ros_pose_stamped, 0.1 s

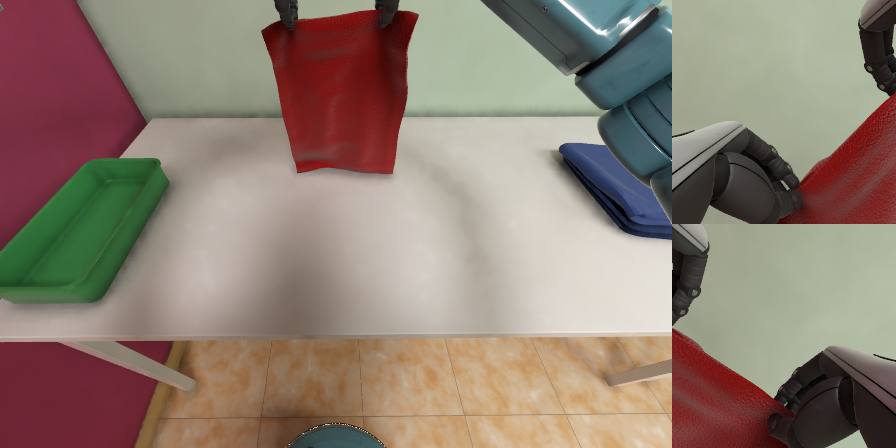R 738 -82 1166, 46 9 -88, 89 0 46, 4, tips 16 42 121, 21 60 124, 4 61 124. L 738 79 1166, 46 -9 -88, -89 0 -46, 1, tips 16 -41 123, 21 -57 125, 4 -58 124. Base. Head 0 50. Camera 172 0 1291, 64 0 -77, 0 -100 0
right_pose: {position: {x: 0.7385, y: -0.0823, z: 1.1661}, orientation: {x: 0.679, y: 0.694, z: 0.198, w: 0.137}}
right_gripper: {position: 0.0035}
right_thumb: {thumb_x: 0.0156, thumb_y: 0.0420, thumb_z: 0.1210}
right_index: {index_x: 0.0207, index_y: 0.0598, index_z: 0.1241}
right_middle: {middle_x: 0.0040, middle_y: 0.0612, middle_z: 0.1242}
left_pose: {position: {x: 0.7380, y: 0.0788, z: 1.1664}, orientation: {x: -0.678, y: 0.694, z: -0.198, w: 0.138}}
left_gripper: {position: 0.0012}
left_thumb: {thumb_x: 0.0164, thumb_y: -0.0411, thumb_z: 0.1229}
left_index: {index_x: 0.0215, index_y: -0.0569, index_z: 0.1250}
left_middle: {middle_x: 0.0036, middle_y: -0.0577, middle_z: 0.1243}
base: {forward: 0.0000, left: 0.0000, turn_left: 0.000}
head: {pan: -0.002, tilt: 0.872}

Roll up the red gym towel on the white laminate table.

right_pose: {position: {x: 0.7149, y: -0.0824, z: 1.1573}, orientation: {x: 0.682, y: 0.696, z: 0.186, w: 0.125}}
right_gripper: {position: 0.0000}
right_thumb: {thumb_x: 0.0160, thumb_y: 0.0467, thumb_z: 0.1193}
right_index: {index_x: 0.0207, index_y: 0.0538, index_z: 0.1219}
right_middle: {middle_x: 0.0042, middle_y: 0.0587, middle_z: 0.1230}
left_pose: {position: {x: 0.7148, y: 0.0794, z: 1.1579}, orientation: {x: -0.682, y: 0.697, z: -0.186, w: 0.125}}
left_gripper: {position: 0.0000}
left_thumb: {thumb_x: 0.0168, thumb_y: -0.0512, thumb_z: 0.1191}
left_index: {index_x: 0.0207, index_y: -0.0481, index_z: 0.1217}
left_middle: {middle_x: 0.0039, middle_y: -0.0543, middle_z: 0.1227}
base: {forward: 0.0001, left: 0.0000, turn_left: 0.000}
